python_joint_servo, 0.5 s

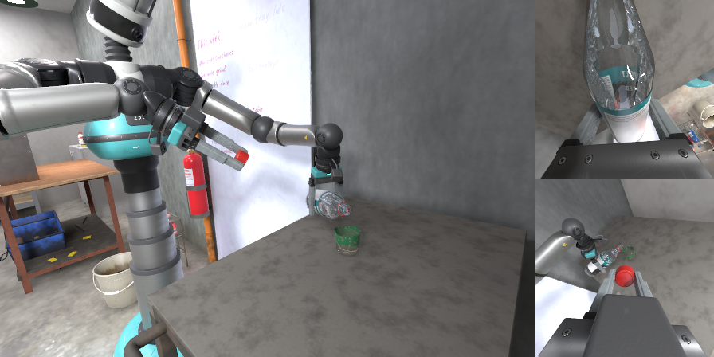R joints 69 40 -79 124 -132 48 -110, 413 75 1014, 44 69 -58, 50 -72 -47, 33. L joints 42 42 -37 68 -132 100 -26, 419 371 809, -16 11 -98, -57 -82 0, 65. Torso joints 261. Camera 842 -251 1100, -71 66 -24, 70 72 -7
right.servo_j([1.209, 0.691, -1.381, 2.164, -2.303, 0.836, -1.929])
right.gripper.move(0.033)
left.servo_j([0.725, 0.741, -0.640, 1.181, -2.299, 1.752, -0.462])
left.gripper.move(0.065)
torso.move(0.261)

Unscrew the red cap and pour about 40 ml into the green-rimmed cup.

right.servo_j([1.208, 0.693, -1.381, 2.166, -2.305, 0.836, -1.928])
right.gripper.move(0.000)
left.servo_j([0.753, 0.718, -0.666, 1.139, -2.321, 1.774, -0.467])
left.gripper.move(0.061)
